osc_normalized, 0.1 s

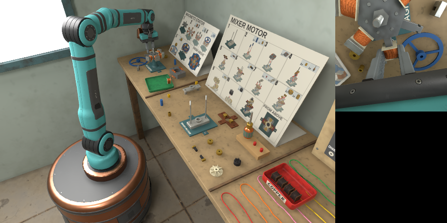R 332 578 96, 0 0 -100, -90 -44 0, 25. Camera 545 -952 802, -7 78 -63, 100 3 -7

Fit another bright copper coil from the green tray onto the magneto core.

[0.008, -0.019, -0.001, 0.000, 0.000, 0.000, 1.00]
